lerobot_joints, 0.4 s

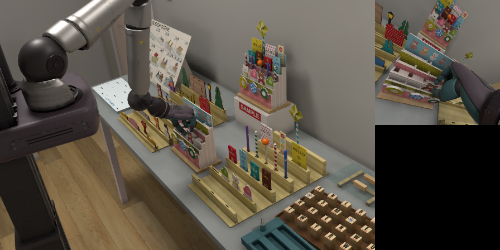R joints -28 74 6 113 30 -57 1, 457 182 136, 19 3 -98, 98 -3 19, 3, tips 15 33 125, 16 58 126, 7 44 69, -10 41 61, -22 40 55. Torso joints 960. Base. Camera 81 -1037 917, 25 82 -51, 92 -36 -13
{"j1.pos": -27.7, "j2.pos": 74.4, "j3.pos": 5.5, "j4.pos": 113.0, "j5.pos": 30.0, "j6.pos": -57.3, "j7.pos": 1.2, "grip.pos": 3, "thumb_x.pos": 15.5, "thumb_y.pos": 32.9, "thumb_z.pos": 124.5, "index_x.pos": 15.9, "index_y.pos": 57.9, "index_z.pos": 126.1, "middle_x.pos": 6.5, "middle_y.pos": 43.9, "middle_z.pos": 69.1, "ring_x.pos": -9.5, "ring_y.pos": 41.0, "ring_z.pos": 60.6, "little_x.pos": -21.6, "little_y.pos": 40.4, "little_z.pos": 54.7, "t1.pos": 960.1, "forward.pos": 0.0, "left.pos": 0.0, "turn_left.pos": 0.0}

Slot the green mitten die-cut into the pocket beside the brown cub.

{"j1.pos": -18.2, "j2.pos": 70.2, "j3.pos": 0.4, "j4.pos": 118.6, "j5.pos": 14.6, "j6.pos": -54.2, "j7.pos": 4.1, "grip.pos": 8, "thumb_x.pos": 15.0, "thumb_y.pos": 30.0, "thumb_z.pos": 124.4, "index_x.pos": 15.2, "index_y.pos": 63.3, "index_z.pos": 125.1, "middle_x.pos": 6.5, "middle_y.pos": 43.9, "middle_z.pos": 72.2, "ring_x.pos": -9.5, "ring_y.pos": 39.4, "ring_z.pos": 64.6, "little_x.pos": -20.6, "little_y.pos": 39.0, "little_z.pos": 58.6, "t1.pos": 960.1, "forward.pos": 0.1, "left.pos": 0.0, "turn_left.pos": 0.0}
